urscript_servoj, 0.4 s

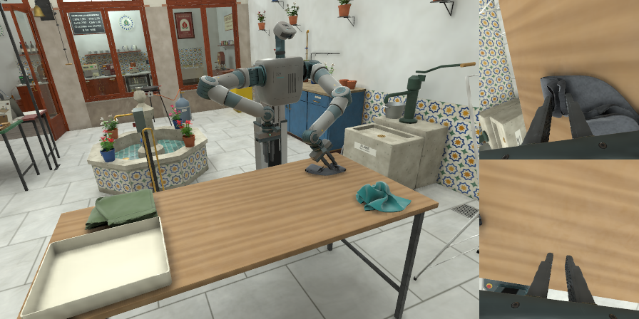R joints 95 57 -122 120 -102 65 -115, 487 -323 118, 0 1 -100, 0 -100 -1, 24. L joints 75 -7 -115 64 77 -100 77, 584 36 38, 0 62 -79, 0 -79 -62, 26. Torso joints 787. Base. Camera 1775 -960 728, -87 31 -39, 37 93 -7
servoj([1.6569, 0.9951, -2.1228, 2.0989, -1.7828, 1.1292, -2.0057]) # right
rq_move(207) # right
servoj([1.3110, -0.1194, -2.0121, 1.1211, 1.3436, -1.7398, 1.3484]) # left
rq_move(203) # left
set_torso([0.787])
set_base([0.000, 0.000, 0.0000])

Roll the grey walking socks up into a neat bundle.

servoj([1.3118, -0.1645, -1.9960, 1.0749, 1.3516, -1.7616, 1.3374]) # left
set_base([0.000, 0.000, 0.0001])
